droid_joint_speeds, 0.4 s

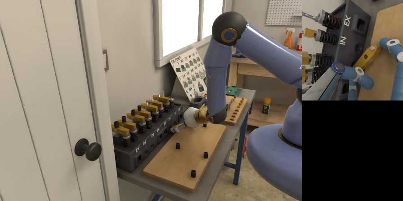R joints -28 50 -19 136 -145 55 17, 542 -58 72, 77 -42 -48, -42 24 -88, 89, tips 0 27 99, 57 32 147, -57 33 147. Torso joints 578. Base. Camera 141 823 594, 49 -77 -40, -85 -52 -3

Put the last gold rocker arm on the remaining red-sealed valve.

[0.05, 0.09, 0.01, -0.08, -0.03, 0.00, 0.02, 0.37, 0.000, 0.003, 0.001, 0.000, 0.004, -0.002, 0.000, 0.000, 0.000, 0.000, 0.000, 0.000, 0.000]
